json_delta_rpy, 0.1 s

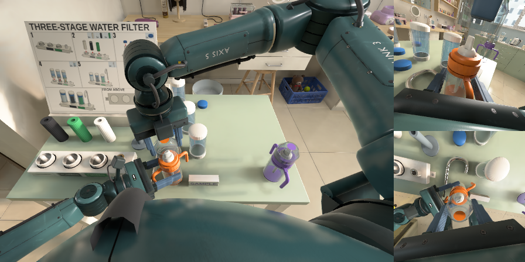R 363 -32 173, -1 -1 -100, 10 -100 1, 56. L 363 -34 60, 20 -96 -17, -98 -21 2, 57. Base. Head -19 50. Camera 102 -25 521, 61 -21 -76, -32 -95 0

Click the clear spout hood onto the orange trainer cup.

{"right": {"position": {"x": 0.7, "y": 0.2, "z": -9.7}, "grip": 0.42}, "left": {"grip": 0.43}}
